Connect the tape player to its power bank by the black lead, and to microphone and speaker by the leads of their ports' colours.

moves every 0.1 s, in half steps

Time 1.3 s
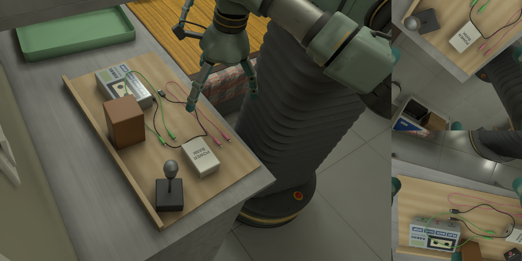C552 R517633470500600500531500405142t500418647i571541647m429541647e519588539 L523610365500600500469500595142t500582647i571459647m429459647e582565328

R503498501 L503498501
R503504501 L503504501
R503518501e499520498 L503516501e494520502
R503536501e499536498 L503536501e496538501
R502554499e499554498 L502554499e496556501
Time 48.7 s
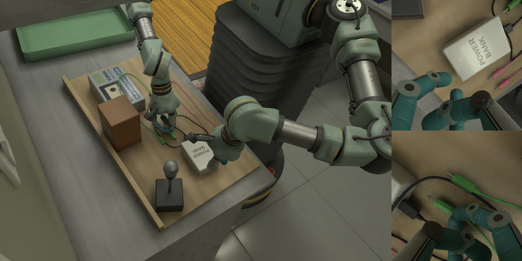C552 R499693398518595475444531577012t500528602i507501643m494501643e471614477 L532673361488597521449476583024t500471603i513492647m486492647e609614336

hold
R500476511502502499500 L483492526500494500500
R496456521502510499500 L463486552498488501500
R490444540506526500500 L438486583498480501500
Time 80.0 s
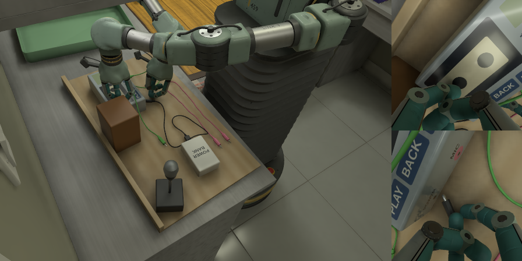C552 R481692435472594479576535555014t500528602i512507646m497501640e462608500 L455680419500600500468500595023t500472602i495494640m493478640e523610399

Rt500501501m487508508 Lt500500499
hold
Rm493504503
Rm490506504
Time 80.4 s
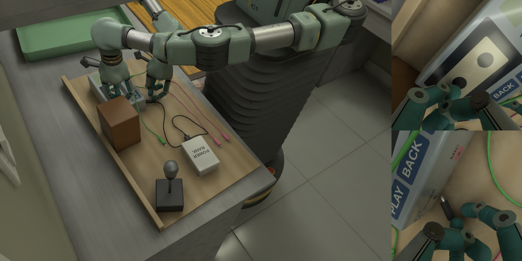C552 R481692435472594479576535555022t500529603i513508647m489507646e462608500 L456679419500600500468500595023t500472601i495494640m493478640e523610399

Rt500500499m488507504
Rm492504503 Lt500500501
Rm499500500
Rm505497498
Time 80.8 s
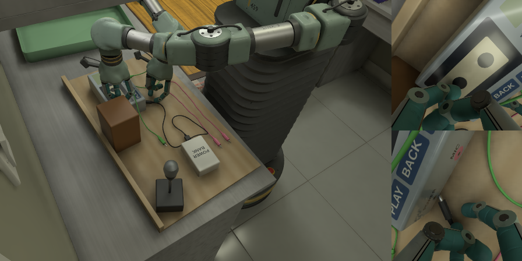C552 R481692435472594479576535555028t500529602i513508647m481511649e462608500 L455680419500600500468500595023t500472602i495494640m493478640e523610399

Rm508495497
Rt500500501m506497498
Rm503498499 Lt500500499
hold
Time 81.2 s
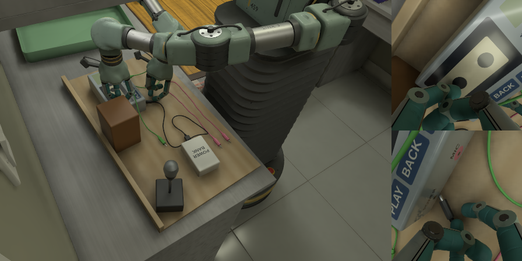C552 R481692435472594479576535555023t500529602i513508647m487508647e462608500 L455680419500600500468500595023t500472602i495494640m493478640e523610399

hold
R504486500
R504476499500502500500
R507472495501514502500 Lt500500501
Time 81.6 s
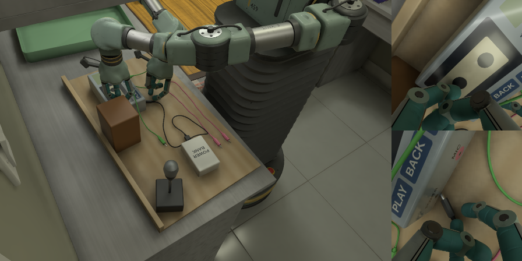C552 R481691435472594479576535555023t500529603i513508647m487508647e462607500 L455680419500600500468500595023t500472601i495494640m493478640e523610399

R512476491501526502500
R517482489499538503500
R516484487499542503500
R516486487500546504500
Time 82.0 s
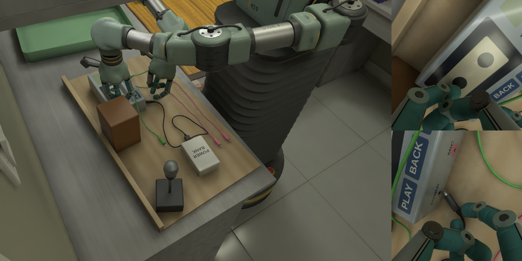C552 R482687433467593485585536539023t500529603i513508647m487508647e463606495 L456680419500600500468500595023t500472602i495494640m493478640e523610399

R516486487500546504500 Lt500500499
R516486487500546504500
R516486487500546504500
R516486487500546504500
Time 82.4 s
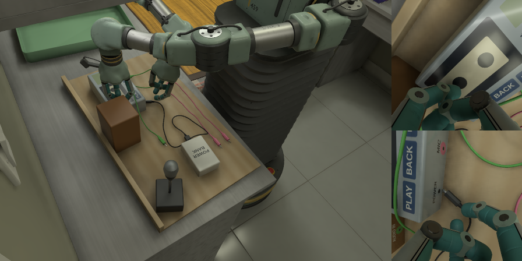C552 R484686431463593493591538517023t500529603i513508647m487508647e466606488 L456680419500600500468500595023t500472601i495494640m493478640e523610399

R516486487500544504500
R513490488499532503500 Lt500500501
hold
hold
